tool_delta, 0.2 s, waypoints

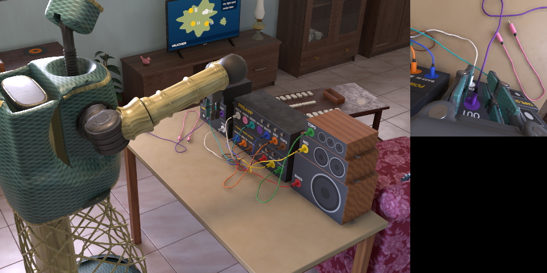R 49 1216 2220, -2 100 -1, -53 0 85, 30. Base. Camera 1350, 1 52 86, 100 -1 0

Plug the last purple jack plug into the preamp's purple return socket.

R505500494500500500500 B500500500
